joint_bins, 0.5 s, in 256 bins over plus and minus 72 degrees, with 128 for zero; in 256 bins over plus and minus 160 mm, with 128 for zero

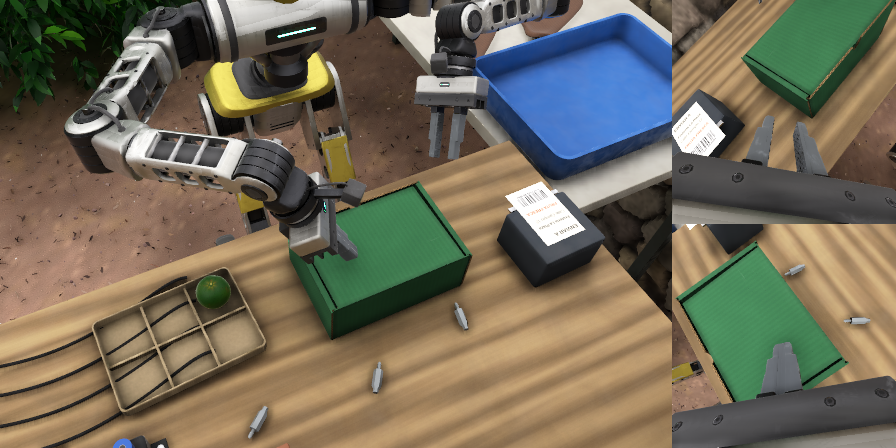R joints 100 33 -81 76 -72 77 -26, 557 -89 992, 18 48 -86, 94 -35 0, 0. L joints 96 63 -76 135 -106 69 11, 429 143 985, 63 -35 -70, -75 -51 -42, 25. Torso joints 293. Camera 1004 -308 1724, -55 24 -80, 39 92 2

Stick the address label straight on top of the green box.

128 121 128 113 130 134 116 0 118 149 126 115 134 106 62 58 128
